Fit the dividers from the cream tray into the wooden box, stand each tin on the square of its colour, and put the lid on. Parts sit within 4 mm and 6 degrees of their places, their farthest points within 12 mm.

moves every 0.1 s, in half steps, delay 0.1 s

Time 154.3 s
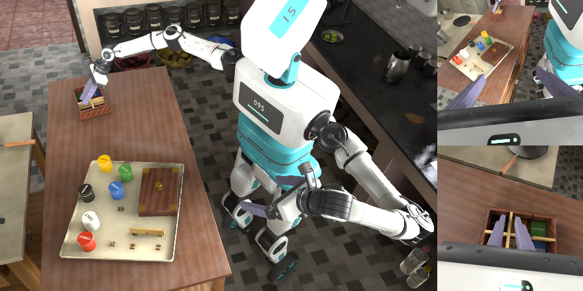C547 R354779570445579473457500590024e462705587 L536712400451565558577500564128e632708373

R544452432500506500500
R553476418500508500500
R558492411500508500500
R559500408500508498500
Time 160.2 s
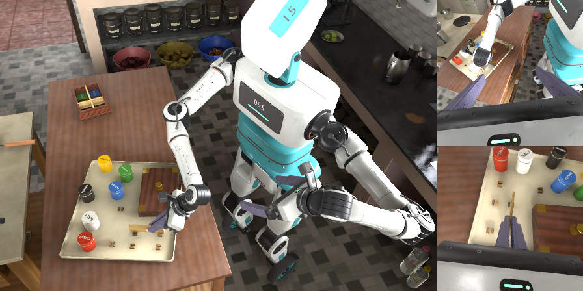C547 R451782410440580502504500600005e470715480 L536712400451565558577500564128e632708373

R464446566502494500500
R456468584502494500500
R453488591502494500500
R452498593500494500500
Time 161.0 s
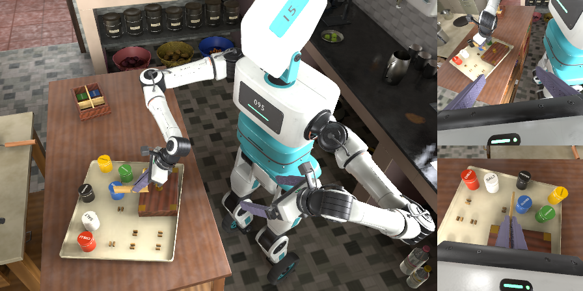C547 R433769444440580496494500600005e447707516 L536712400451565558577500564128e632708373

R452502593500494500500e488484609
R454500593502492500500e497486613
R453500591502492500500e507492613
R453500591500494500500e517494611
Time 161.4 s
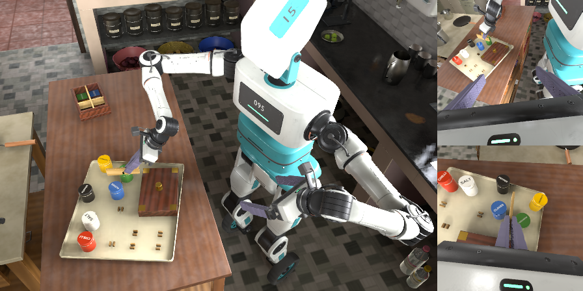C547 R423769464440580492488500599005e444705541 L536712400451565558577500564128e631708373

R454502593500494500500e526490613
R452500593500494500500
R451500591500494500500
R453500591500494500500
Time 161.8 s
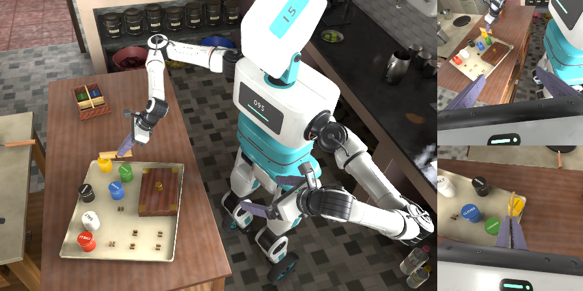C547 R411769487441580489482501598005e452703572 L536712400451565558577500564128e631708373

R453500591500494500500
R451500591500492502500
R451500591500492502500
R454500593500494500500
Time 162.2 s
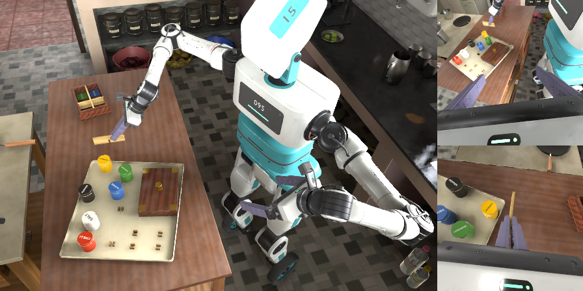C547 R400769508441579485476500597005e465702589 L536712400451565558577500564128e631708373

R454500593500494500500
R453500591500492500500
R453500591502492500500
R451500591502494500500
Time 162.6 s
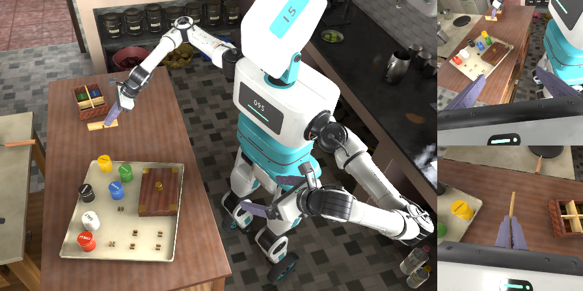C547 R391769526442580482472501596005e473701597 L536712400451565558577500564128e631708373

R451500591500494502500
R454500593500492502500e520502516
R454500593500492500500e514506509 Le502498502
R453498591500492500500
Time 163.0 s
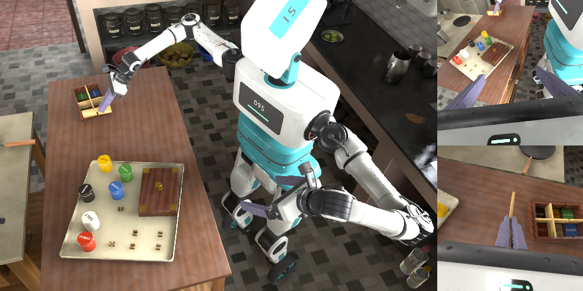C547 R380769546443580479467500594005e479700602 L536712400451565558577500564128e631709373

R453500591502492502500
R453502591502492502500
R453502591500494500500
R453506591500494500500
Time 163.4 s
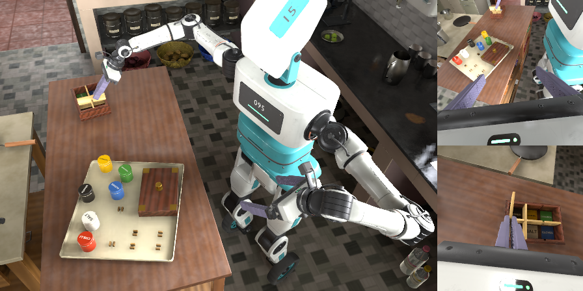C547 R368769569445580476460501592005e477701600 L536712400451565558577500564128e632708373

R453512591502492502500
R460518577502494502500
R473526553
R484524530
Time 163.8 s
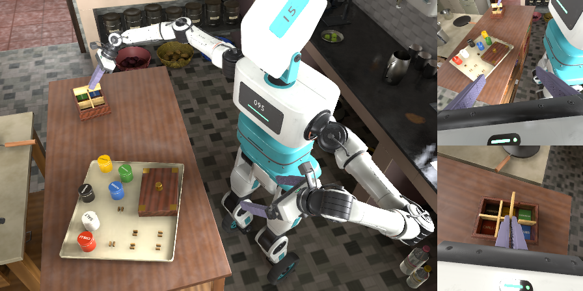C547 R360772585446580473456501590005e469702594 L536712400451565558577500564128e632708373

R493510514
hold
hold
R500500500
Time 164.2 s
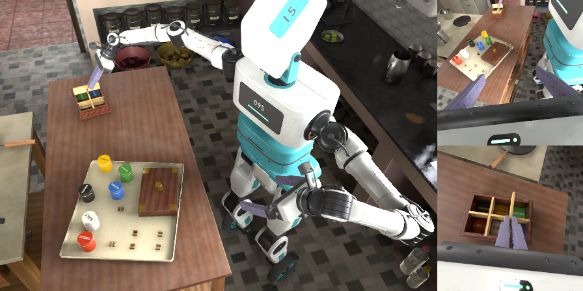C547 R358775589446580474456500590005e466703591 L536712400451565558577500564128e632708373

R500502500
R500506500
R500508500
R500510500
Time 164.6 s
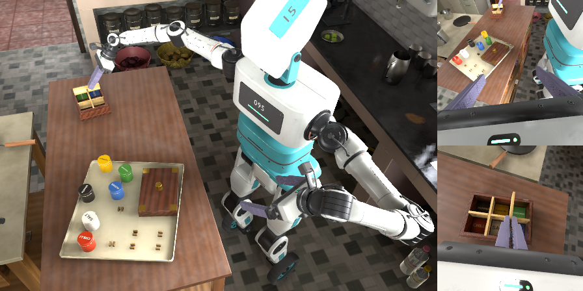C547 R358776589445580473456500590005e466703590 L536712400451565558577500564128e632708373

R500514500
R500516500
R500514500
hold
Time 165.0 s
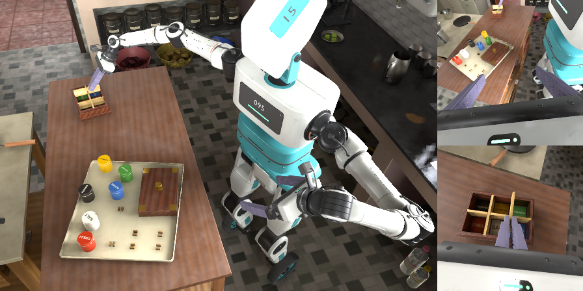C547 R358778589445579473456500590005e465704590 L536712400451565558577500564128e632708373

hold
hold
R500516500
R502528500502500498500
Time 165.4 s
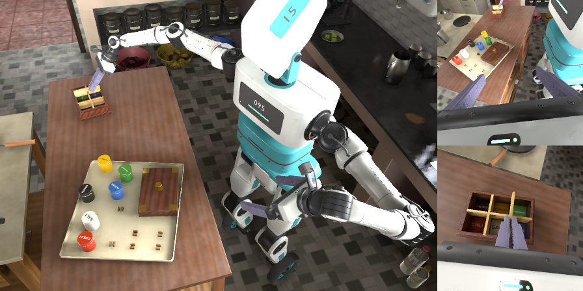C547 R358779589445579473456500590005e465704589 L536712400451565558577500564128e632708373

R502536500503500495500
R500536500
R502534500
R502526500
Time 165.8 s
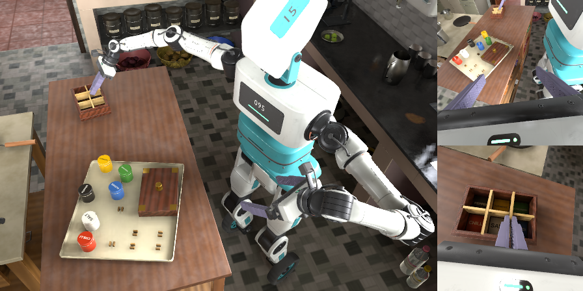C547 R358785589446580474456500590005e462707587 L536712400451565558577500564128e632708373

R502516502
R502514500
R502510500500498500500
R500506500
